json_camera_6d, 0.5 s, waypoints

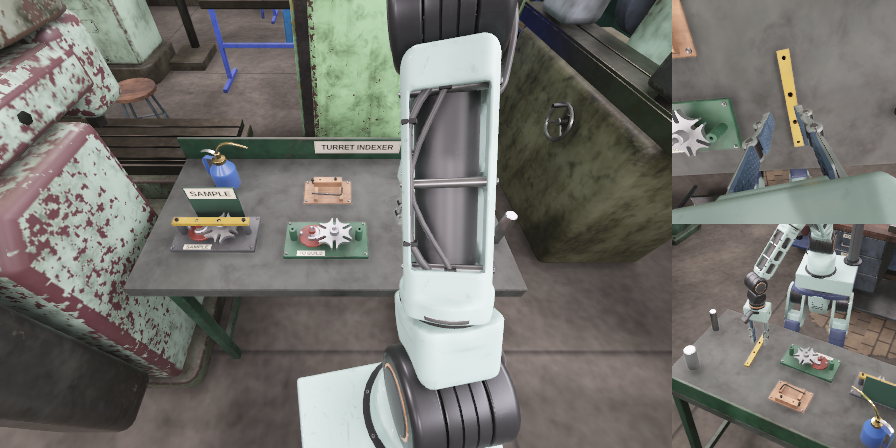R 197 -22 790, 0 62 79, 98 -14 12, 38. Base. Camera 678, 0 -62 -78
{"arm": {"position": [0.197, -0.022, 0.790], "rotation": [-0.181, -0.773, 0.608, 0.983, -0.140, 0.116], "gripper": 0.038}, "base": [0.000, 0.000, 0.000]}

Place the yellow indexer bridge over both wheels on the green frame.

{"arm": {"position": [0.213, -0.015, 0.804], "rotation": [-0.112, -0.782, 0.614, 0.994, -0.084, 0.074], "gripper": 0.038}, "base": [0.000, 0.000, 0.000]}
